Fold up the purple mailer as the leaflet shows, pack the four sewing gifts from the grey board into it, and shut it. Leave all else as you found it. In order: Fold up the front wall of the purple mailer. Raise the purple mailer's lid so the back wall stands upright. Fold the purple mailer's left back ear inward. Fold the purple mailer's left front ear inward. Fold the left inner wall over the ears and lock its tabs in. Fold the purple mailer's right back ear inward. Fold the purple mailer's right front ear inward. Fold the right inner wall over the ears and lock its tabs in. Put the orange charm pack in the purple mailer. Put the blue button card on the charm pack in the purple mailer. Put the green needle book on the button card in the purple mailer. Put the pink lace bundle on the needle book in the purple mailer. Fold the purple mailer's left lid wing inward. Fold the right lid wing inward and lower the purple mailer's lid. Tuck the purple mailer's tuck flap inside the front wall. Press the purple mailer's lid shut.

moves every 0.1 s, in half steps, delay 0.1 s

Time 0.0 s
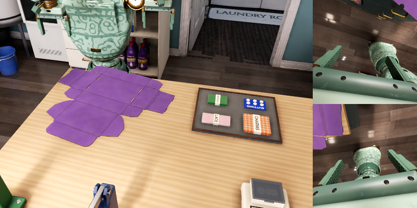C539 R390641550500600500401500512110e324591581 L501637560499600501401499512110e535577624

hold
B501501500
B503505499
R500500500 L500500500 B506510499
B509516498
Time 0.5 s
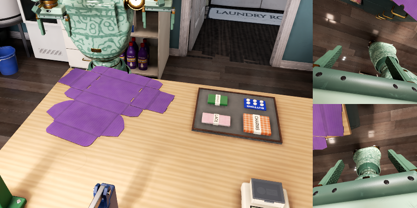C539 R392641549501600500401501512110e326591580 L502637559500600501401500512110e537577622

B512520497
B515524496
B517528496
B519532496
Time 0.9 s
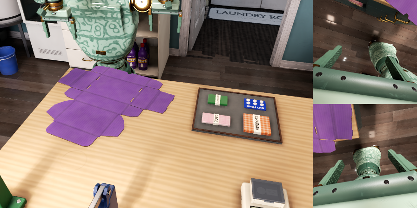C539 R400641542501600500401501513110e334591573 L511637550500600501401500513110e546577613

B521535496
B523538495
B524539495
B525540494
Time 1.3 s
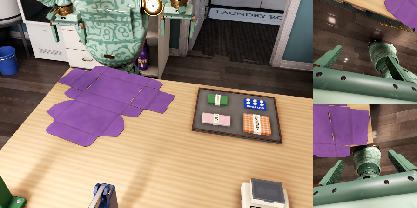C539 R414641530500600500401500515110e348591562 L525637537500600501401499515110e561577600

B525542494
B525542494
B525541495
B524540495
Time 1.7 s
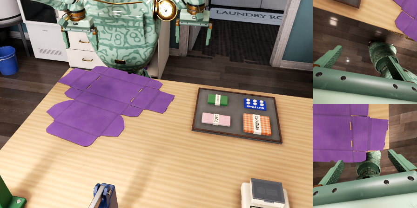C539 R429641517500600500401500516110e363591550 L540637521500600501401499516110e576577584

B523538495
B522536495
B520533496
B518529496
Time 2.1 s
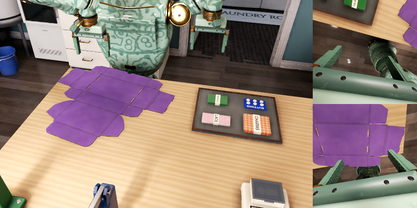C539 R441642505500600500402500518110e377591539 L552637508499600501402499518110e590577570

B516526496
B513522497
B510517498
B507512499
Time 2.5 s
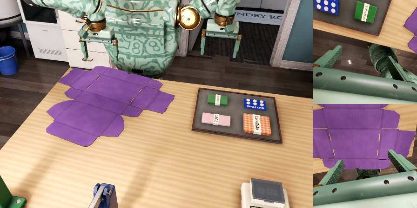C539 R449642497500600500402500519110e384591532 L560637499499600501402499519110e598577561

B504507499
hold
hold
hold
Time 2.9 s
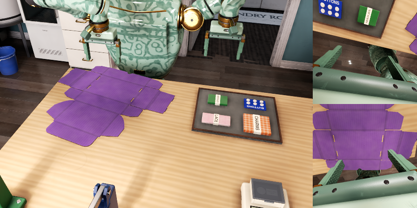C539 R450641496500600500402500519110e386591531 L561637498500600501402499519110e600577559

hold
hold
R500500500e500496500 L500500500e503494497
Re502492501 Le505490494
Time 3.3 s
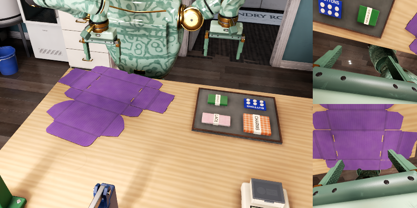C539 R450642496500600500402500519110e386590531 L561637498500600501402499519110e600577559

R500500503e500490503 Le507488492
R500502503e500490503 Le507486492
Re500488503 L500502500e507484492
Re503486503 Le507482492
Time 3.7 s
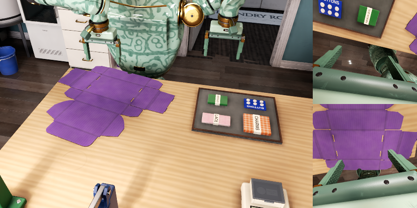C539 R450642496500600500402500519110e386588532 L561637498500600501402499519110e601574558

Re503486503 Le508480491
Re502484504 Le509478489
Re503482505 Le508478488
Re505480504 Le506476490
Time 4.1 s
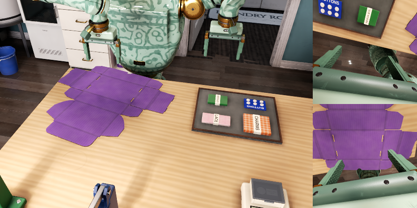C539 R450642496500600500402500519110e387584533 L561637498500600501402500519110e603569555

Re505482504 Le506476490
Re505482504 Le505476488
Re505482504 Le505476488
Re505480504 Le505476488
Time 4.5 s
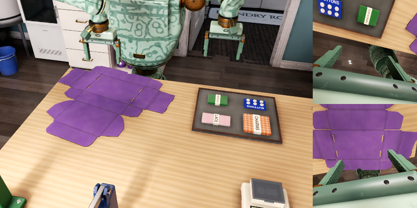C539 R450642496500600500402500519110e388580534 L561638498500600501402499519110e604563553

Re505480504 Le503474487
Re505480504 Le502474489
Re505480504 Le502476489
Re505482504 Le500476487
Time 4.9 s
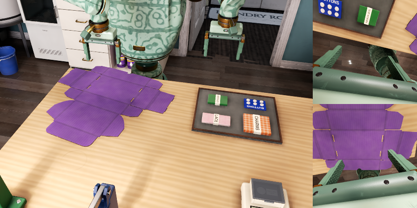C539 R450642496500600500402500519110e389575535 L561638498500600501402499519110e605557550

R499498502e505482504 Le499474489
Re505482504 L500498500e499476489
Re506482502 Le499476489
R502498501e506484502 Le498478490
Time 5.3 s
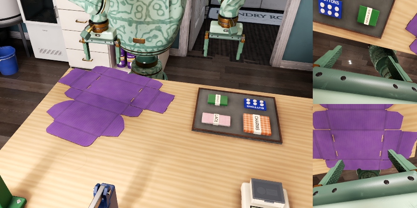C539 R450642496500600500402500519110e390571536 L561637498500600501402499519110e604552547

Re504488501 Le498482493
Re503490503 Le498486493
Re503490503 Le500488494
R499496502 L500496500
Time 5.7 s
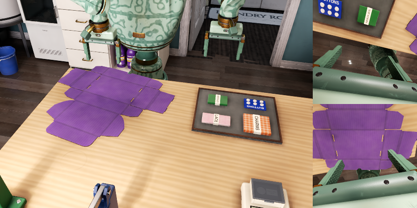C539 R450642496500600500402500519110e391569536 L561638498500600501402499519110e604548545

Re502494501 Le500492497
hold
hold
hold
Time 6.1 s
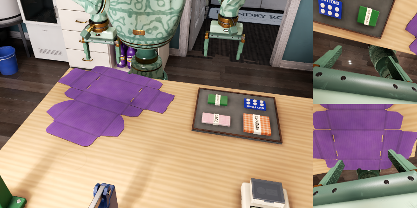C539 R450642496500600500402500519110e391568536 L561637498499600501402499519110e604547545

hold
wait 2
R502500501501502498500
R507500504501504496500
R512502508502510491500
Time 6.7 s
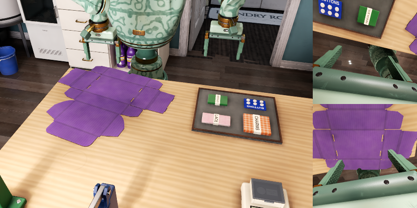C539 R450642496501600500402501520110e391569536 L561637498499600501402499519110e604547545

R519504511506516487500e492506503
R526506512507522482500e492506503
R532504515510526479500e493512502
R538504517514532475500e488516505
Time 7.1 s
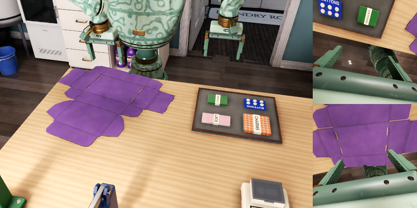C539 R455643499512599504406510534110e390571537 L561637498499600501402499519110e604547545

R542500518516540472500e483522507
R547496519519546469500e483522507
R552492519524550466500e482524508
R555486516530556462500e481528510
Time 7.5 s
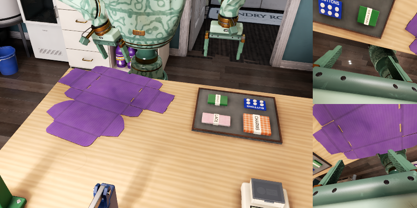C539 R465643502536593510426522563110e386576538 L561637498499600501402499519110e604547545

R556478511537562460500e480530511
R554470504544566458500e478532513
R554464496551570457500e480532514
R550456488559574456500e483536514
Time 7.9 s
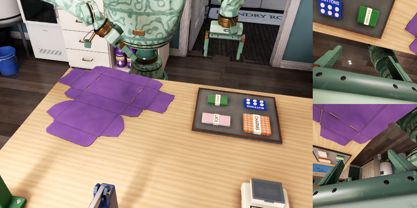C539 R477638504567574510472513595110e382582541 L561637498499600501402499519110e604547545

R545448478566574454500e481536516
R539446470573576449500e484536515
R531444458580576447500e487536515
R526444448587574445500e494536510
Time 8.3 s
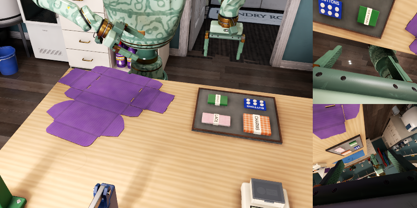C539 R487627498590543495524461589110e379589544 L561637498499600501402499519110e604547545

R520446440593572441500e499536507
R511454435598570439500e506538505
R504468434602566437500
R500484436604564434500
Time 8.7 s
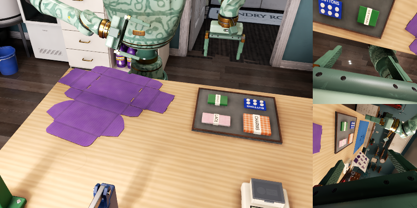C539 R490616485592516465524405521110e380597545 L561637498499600501402499519110e604547545

R494502439607564434500
R489522448607562437500
R484540460606562441500e525530495
R477554475604562444500e522522495
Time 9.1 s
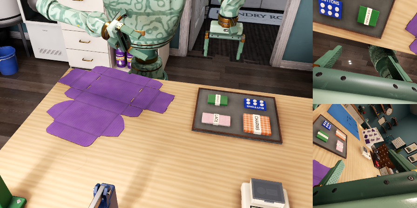C539 R488619472575516436468423444110e385604544 L561637498499600501402499519110e604547545

R468564488598564450500e518518497
R459568502592564461500e514514496
R452566516584564470500e508508497
R444558525574562479500e504500498
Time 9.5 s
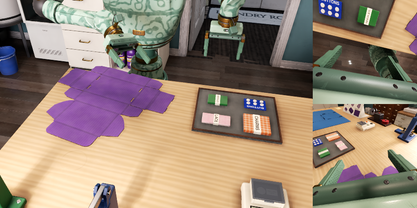C539 R480633470551546427421492439110e388607544 L561637498499600501402499519110e604547545

R439546532561558487500e500494500
R435536536555554494500
R432526539547552501500
R434518540539546504500
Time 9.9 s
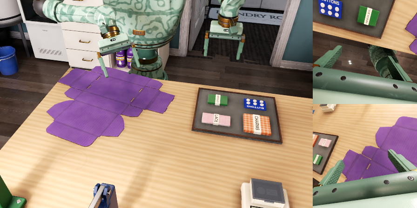C539 R467643478526575439404519482110e387605544 L561637498499600501402499519110e604547545

R438510539533542507500e493490499
R440502538529538509500e496492499
R447498537523532510500e496492499
R451494532519528511500e494488498
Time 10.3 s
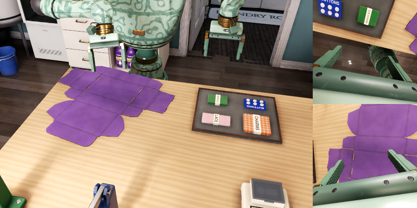C539 R453645487506589454403515517110e385604544 L561637498499600501402499519110e604547545

R458490527515524510500e494488498
R463490524513520509500e496490499
R469490521511516509500e497492500
R474490515506514508500e498492499
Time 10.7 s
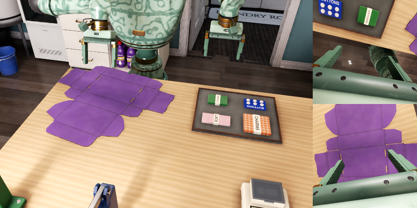C539 R445644493493593465406505534110e384602544 L561637498499600501402499519110e604547545

R480492511505510507500e498494499
R487494510503506505500e498496499
R492496506503504503500e498496499
R496498502e500498500
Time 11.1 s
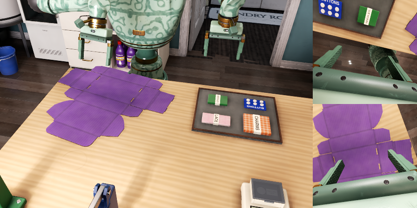C539 R441642495486594469409500540110e383601544 L561637498499600501402499519110e604547545

hold
hold
hold
L502500501
L507502504500502500500
